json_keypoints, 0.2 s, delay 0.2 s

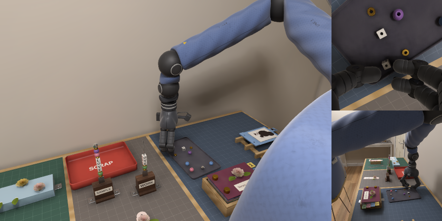R 683 -65 23, -1 0 -100, -79 62 1, 16, tips 0 -20 159, 15 18 160, -15 18 160. Camera -28 330 609, 78 -42 -46, -48 -88 -1
{"arm": {"points": [684.3, -64.8, 143.4, 697.3, -76.0, 23.3, 669.0, -53.8, 23.5], "thumb": [0.0, -20.0, 158.9], "index": [15.2, 18.5, 159.8], "middle": [-15.2, 18.4, 159.9]}}

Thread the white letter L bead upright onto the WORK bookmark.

{"arm": {"points": [685.8, -65.5, 130.0, 698.1, -77.1, 9.8, 671.3, -53.7, 10.1], "thumb": [0.0, -20.8, 158.9], "index": [15.2, 17.9, 160.0], "middle": [-15.2, 18.5, 159.8]}}
